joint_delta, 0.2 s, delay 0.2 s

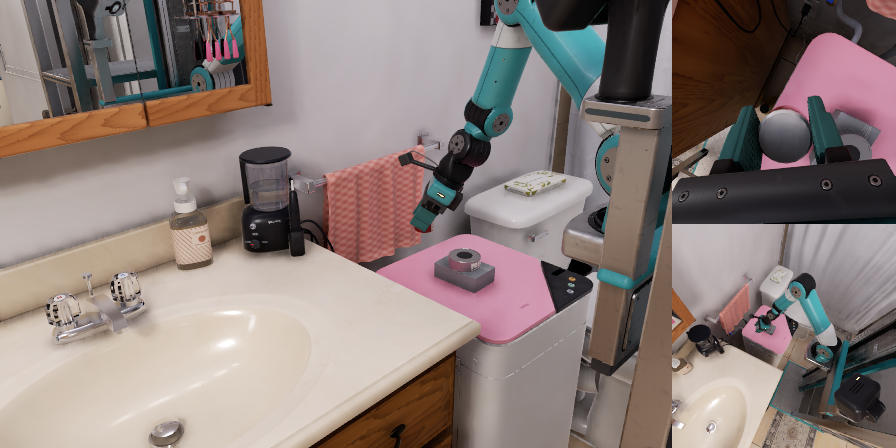R joints 16 44 122 -24 -6 130, 678 -116 192, 41 30 -86, 59 -81 0, 43. Torso joints 735. Camera -82 743 679, 71 -58 -40, -65 -76 -5

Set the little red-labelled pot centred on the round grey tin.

R620571489495445478495
